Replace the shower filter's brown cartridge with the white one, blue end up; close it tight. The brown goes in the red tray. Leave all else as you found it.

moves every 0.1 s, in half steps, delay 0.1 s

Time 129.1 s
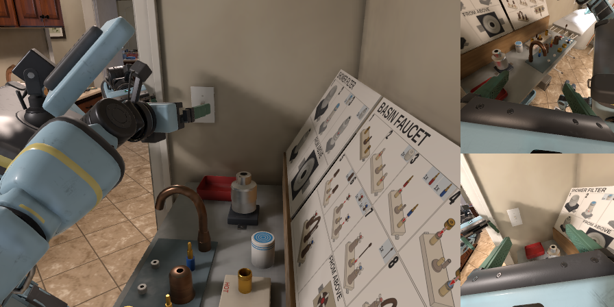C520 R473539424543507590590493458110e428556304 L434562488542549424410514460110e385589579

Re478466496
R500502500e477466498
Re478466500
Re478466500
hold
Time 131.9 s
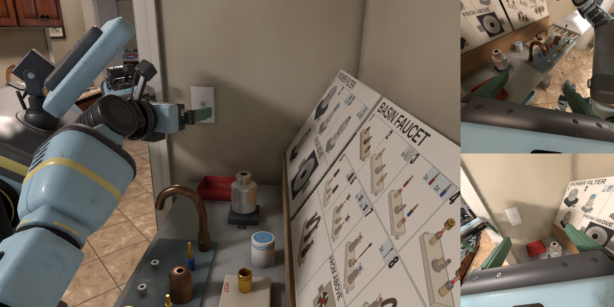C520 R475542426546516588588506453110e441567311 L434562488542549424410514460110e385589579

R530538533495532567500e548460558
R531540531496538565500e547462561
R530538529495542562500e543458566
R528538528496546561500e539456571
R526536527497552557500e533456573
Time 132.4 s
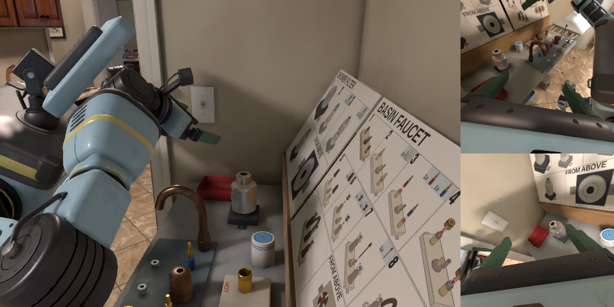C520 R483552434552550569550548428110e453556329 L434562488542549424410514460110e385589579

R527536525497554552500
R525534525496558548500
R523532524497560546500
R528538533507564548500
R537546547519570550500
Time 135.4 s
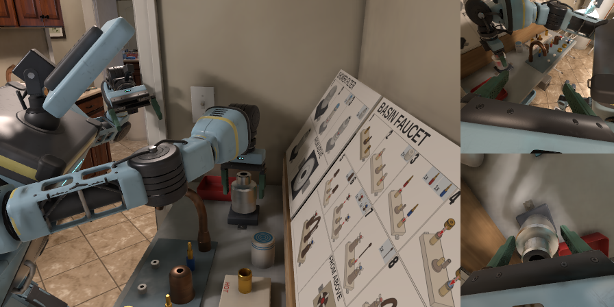C520 R506608461500600500405500533090e463564398 L434562488542549424410514460110e385589579

hold
R499500502500500500464
hold
hold
hold
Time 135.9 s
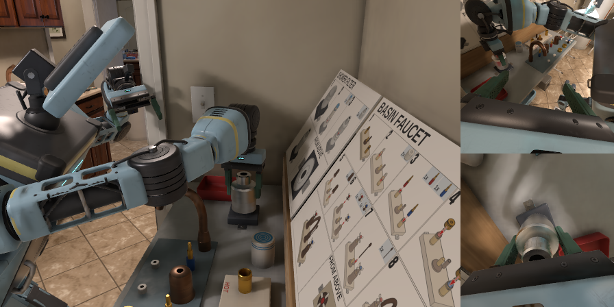C520 R506609461500600500405500533071e463564398 L434562488542549424410514460110e385589579

R498498499500492500500
R498498499500452500500
R498498499500410500500
R498498499500392500500
R498498499498388499500
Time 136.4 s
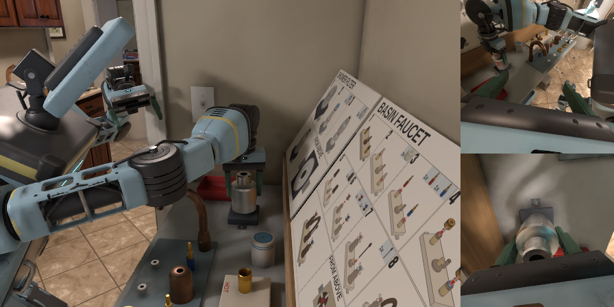C520 R506609461500600500402500479071e463565398 L434562488542549424410514460110e385589579

R498498499498388499500
R498498499498390499500
R498498499498390499500
R498498499498388499500
R498498499498388499500
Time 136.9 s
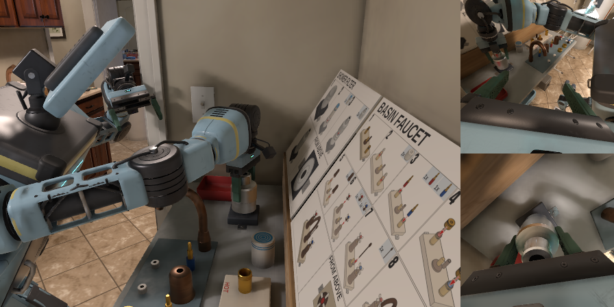C520 R506608461499600501468500405071e463565398 L434562488542549424410514460110e385589579

R498498499498388499500
R498498499498390499500
R498498499499390497500
R498498499499388497500
R499498497499388497500
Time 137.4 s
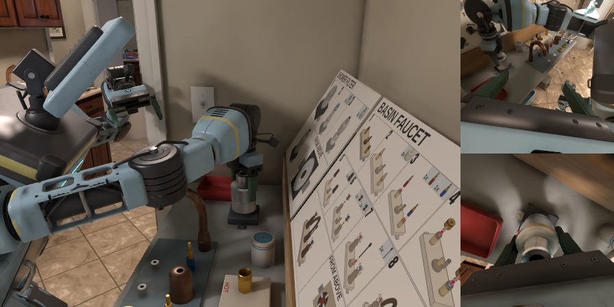C520 R506608461499600500566501425071e463565398 L434562488542549424410514460110e385589579

R499498497499390497500
R499498497499390497500
R499498497499388497500
R499498497499388497500
R499498497499390497500
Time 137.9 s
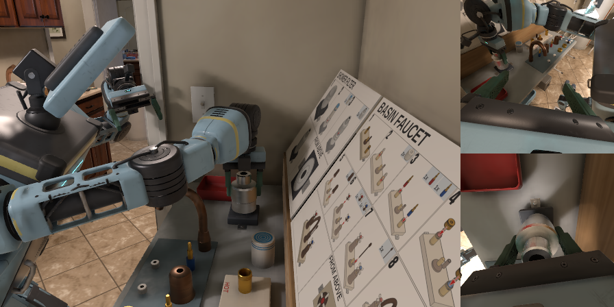C520 R506608461499600500598501519071e463565399 L434562488542549424410514460110e385589579

R499498497501390498500
R499498497501390498500
R499498497501390498500
R499498497501388498500
R499498497501388498500
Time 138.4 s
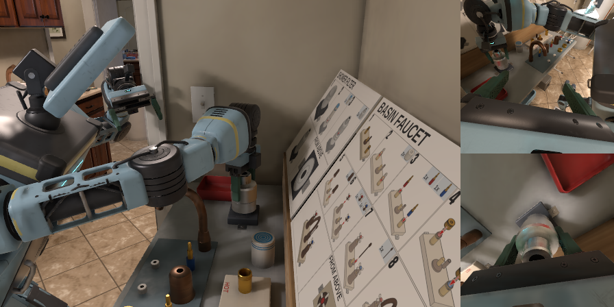C520 R506608461499600499534501594071e463565399 L434562488542549424410514460110e385589579

R500498500501390498500
R500498500501390498500
R498498499500390500500
R498498499500396500511
R498498499500434500500
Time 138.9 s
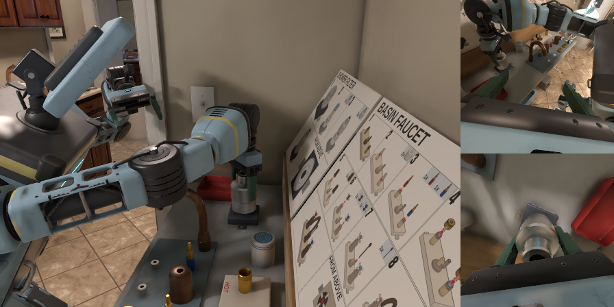C520 R506608461500600500438500578079e463565398 L434562488542549424410514460110e385589579

R501498498
R503500499500498500500
R502500501500508500500
R500500500500546500500
R500500500500588500500
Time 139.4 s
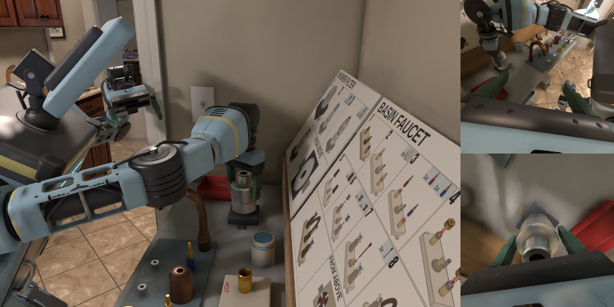C520 R506608461500600500441500581082e463565398 L434562488542549424410514460110e385589579

R500500500500608500500
R500500500500610500500
R500500500502610501500
R500500500503612499500
R500500500500612500500
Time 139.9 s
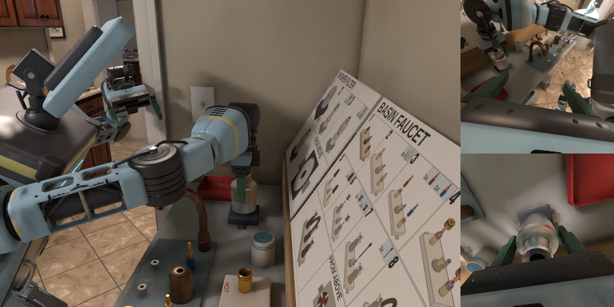C520 R506608461500600500539500592082e463565398 L434562488542549424410514460110e385589579

R500500500500610500500
R500500500500610500500
R501500498500610500500
R500500500500610500500
R500500500500612500500
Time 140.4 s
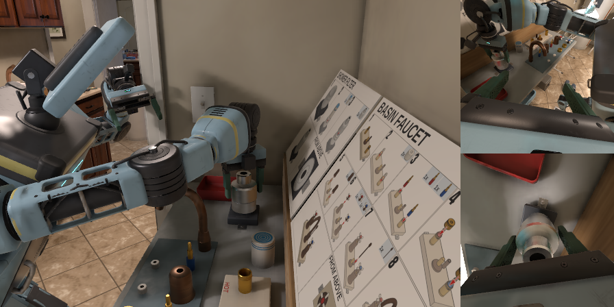C520 R506608461500600500599501513082e463565399 L434562488542549424410514460110e385589579

R500500500501612498500
R500500500501610498500
R500500500502610501500
R500500500502610501500
R500500500500610500500
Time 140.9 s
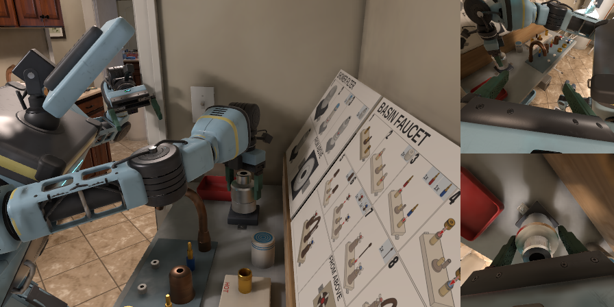C520 R506608461500600500561500421082e463565398 L434562488542549424410514460110e385589579

R500500500500610500500
R500500500500612500500
R500500500500612500500
R500500500500610500500
R500500500500602500500
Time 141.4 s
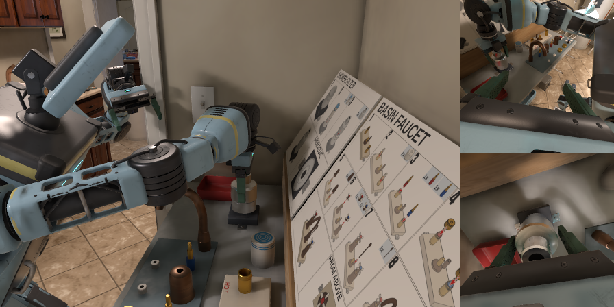C520 R506608461500600500462500407082e463564398 L434562488542549424410514460110e385589579

R500500500500564500500
R500500500500524500500
hold
R500500500500500500473
hold
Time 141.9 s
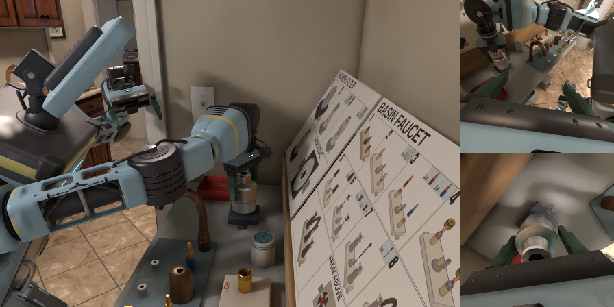C520 R506608461500600500437500422073e463564398 L434562488542549424410514460110e385589579

hold
hold
R498500499500492500500
R498500499500452500500
R498500499500410500500
R498500499498392499500
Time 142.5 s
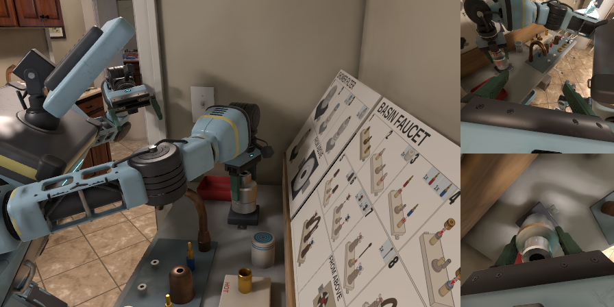C520 R506608461500600500457500410071e463564398 L434562488542549424410514460110e385589579

R498500499498388499500
R498500499498388499500
R498500499498388499500
R498500499498388499500
R498500499498388499500
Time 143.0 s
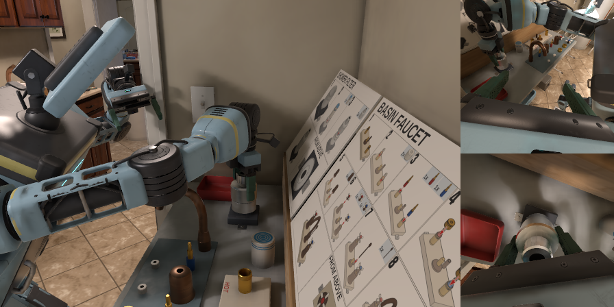C520 R506608461500600501556501417071e463565398 L434562488542549424410514460110e385589579

R498500499498388499500
R499500497498388499500
R499498497498388499500
R499498497499386497500
R498498499499388497500
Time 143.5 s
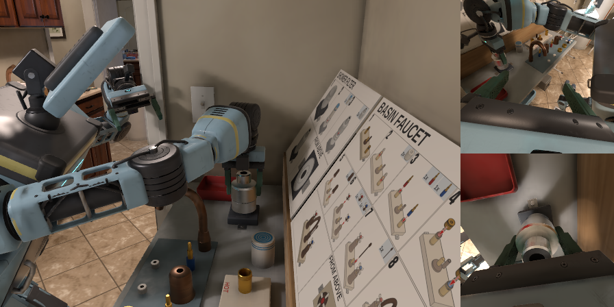C520 R506608461499600500600501506071e463565398 L434562488542549424410514460110e385589579

R498498499499388497500
R498498499499388497500
R498498499499388497500
R498498499501386498500
R498498499501386498500
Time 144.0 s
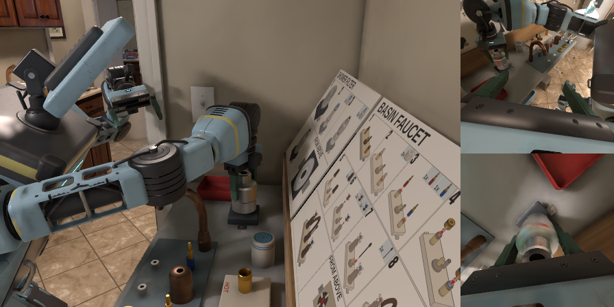C520 R506607461499600500545501589071e463565399 L434562488542549424410514460110e385589579

R498498499501388498500
R498498499500388500500
R498498499500388500500
R498498499500394500500
R498498499500434500500
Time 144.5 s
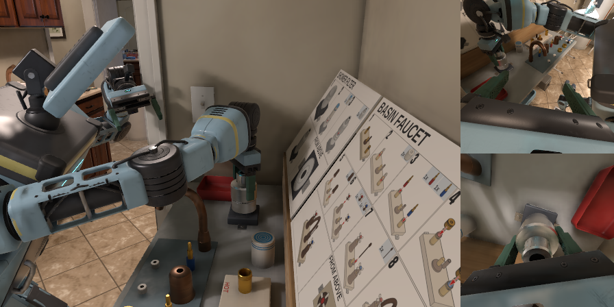C520 R506607461500600500446500584071e463565399 L434562488542549424410514460110e385589579

R498498499500476500500
hold
hold
R498500499500500500510
hold
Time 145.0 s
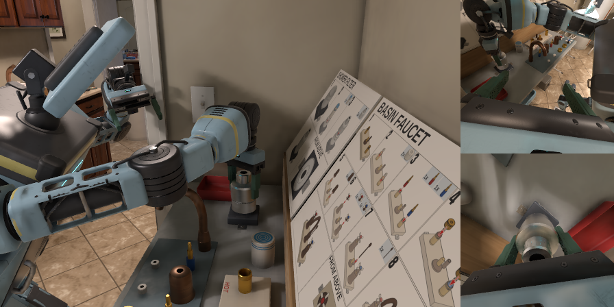C520 R506607461500600500430500572071e463565399 L434562488542549424410514460110e385589579

hold
hold
R500500500500506500500
R500500500500546500500
R500500500500588500500
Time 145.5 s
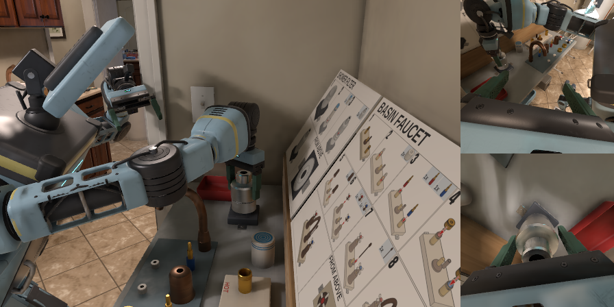C520 R506607461500600500435500576081e463565398 L434562488542549424410514460110e385589579

R500500500500606500500
R500500500500610500500
R500500500502612501500
R500500500503612499500
R500500500500610500500
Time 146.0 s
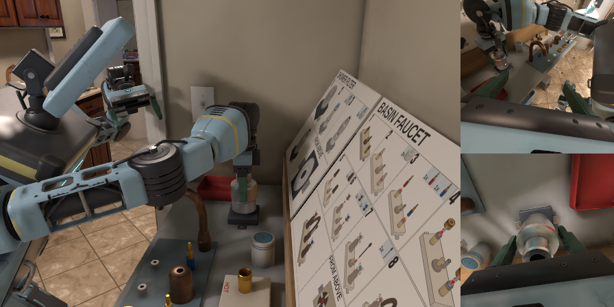C520 R506607461500600500529500596081e463565398 L434562488542549424410514460110e385589579

R500500500500610500500
R500500500500610500500
R501500498500610500500
R500498500500610500500
R499498502500612500500
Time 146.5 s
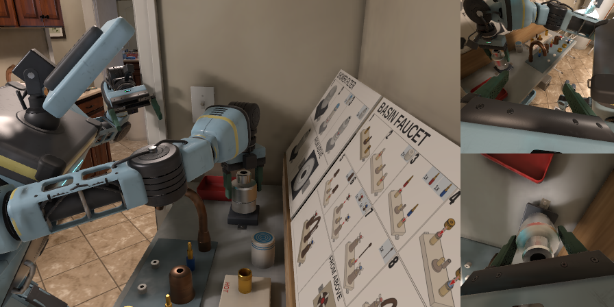C520 R506607461500600500597500523081e463564399 L434562488542549424410514460110e385589579

R500500500501612498500
R500500500501610498500
R500500500502610501500
R500500500502610501500
R500500500500610500500
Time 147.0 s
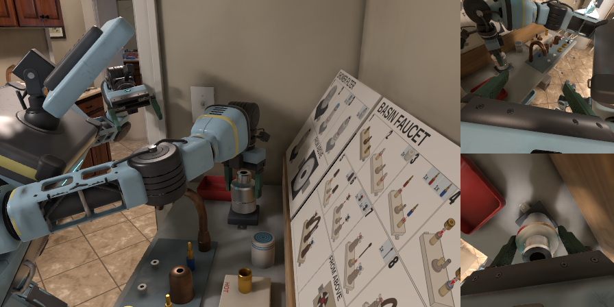C520 R506607461500600500569500428081e463564398 L434562488542549424410514460110e385589579

R500500500500612500500
R500500500500612500500
R500500500500610500500
R500500500500610500500
R500500500500604500500
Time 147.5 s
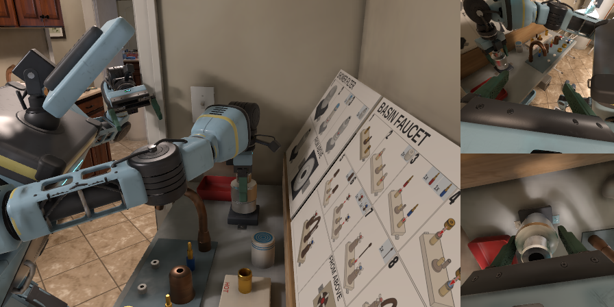C520 R506607461500600500472500404081e463564398 L434562488542549424410514460110e385589579

R500500500500564500500
R500500500500522500500
hold
R500500500500500500473
hold
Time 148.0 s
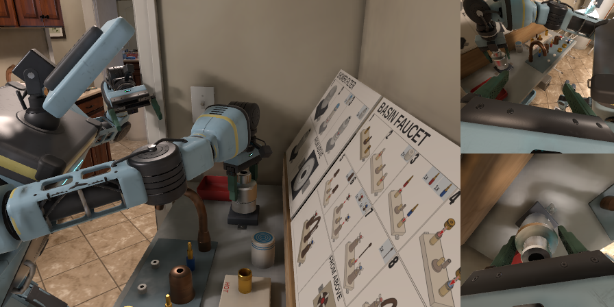C520 R506607461500600500437500422081e463564398 L434562488542549424410514460110e385589579

hold
hold
R499500497500492500500
R499500497500454500500
R499500497498412499500
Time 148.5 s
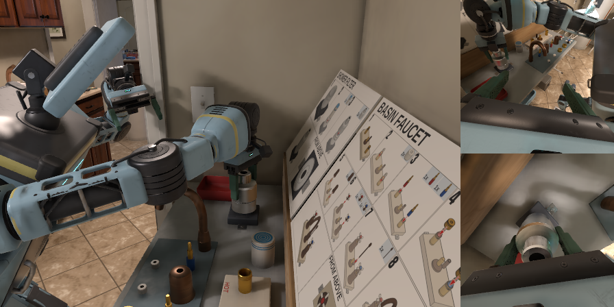C520 R506607461500600500442500418071e463564398 L434562488542549424410514460110e385589579

R499500497498392499500
R501500498498388499500
R501500498498388499500
R501500498498388499500
R501500498498388499500
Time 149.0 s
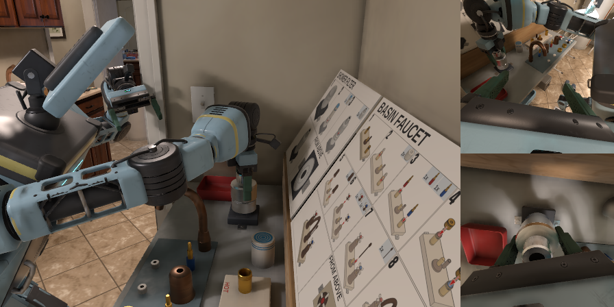C520 R506607461500600501538501407071e463564398 L434562488542549424410514460110e385589579

R500500500498388499500
R500500500498390499500
R500500500498390499500
R500500500499388497500
R498500499499388497500
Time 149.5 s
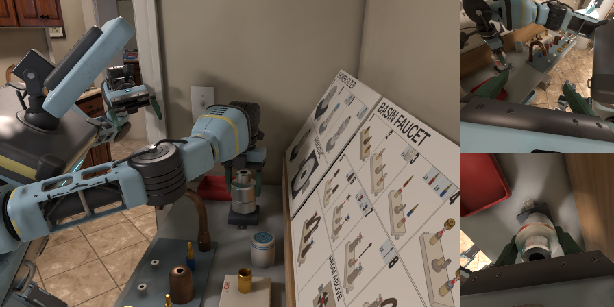C520 R506607461499600500599501486071e463564399 L434562488542549424410514460110e385589579

R498500499499390497500
R498498499499390497500
R498498499501388498500
R498498499501388498500
R498498499501388498500
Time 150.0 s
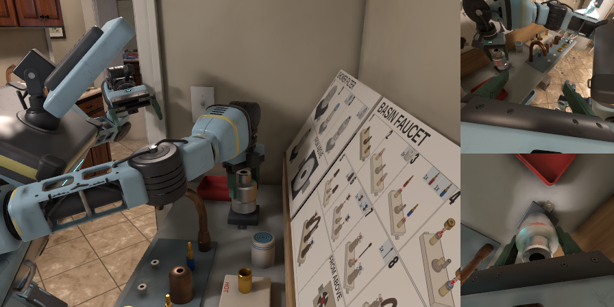C520 R506607461499600500562501579071e463564399 L434562489542549424410514460110e385589579

R498498499500390500500
R498498499500390500500
R498498499500388500500
R496498499500388500500
R496498499500396500500
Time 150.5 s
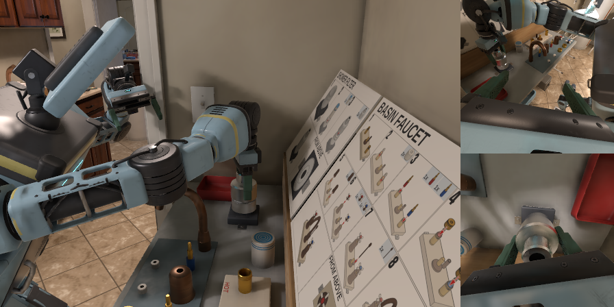C520 R506607461500600500463500593071e463564399 L434562488542549424410514460110e385589579

R496498499500436500500
R496498499500476500500
hold
hold
R498500499
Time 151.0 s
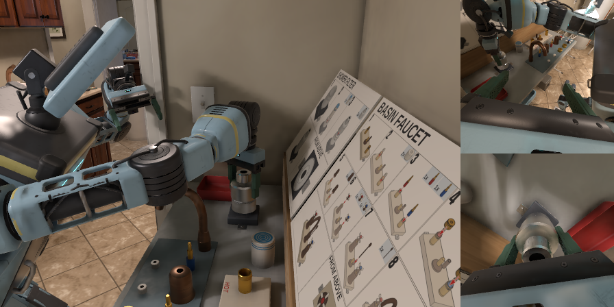C520 R506607461500600500430500571071e463565399 L434562488542549424410514460110e385589579

hold
hold
hold
R500500500500500500500
hold
hold
hold
R500500500500500500510
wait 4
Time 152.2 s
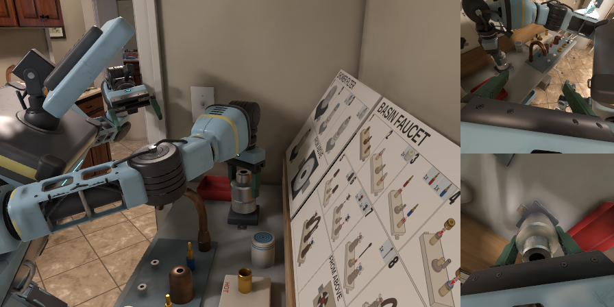C520 R506607461500600500429500571071e463565399 L434562488542549424410514460110e385589579

hold
R500500500500502500500
R498500499500530500500
R498500499500572500500
R499500497500598500500
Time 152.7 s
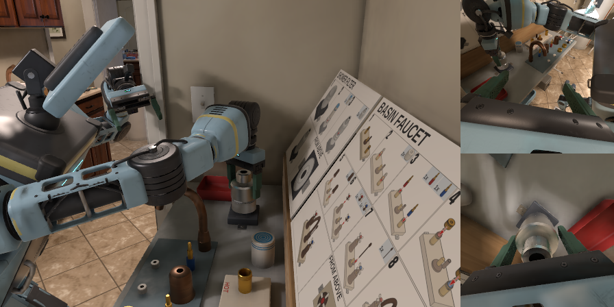C520 R506607461500600500442500581081e463565399 L434562488542549424410514460110e385589579

R499498497500608500500
R500498500500610500500
R500500500502610501500
R500500500503612499500
R500500500500612500500
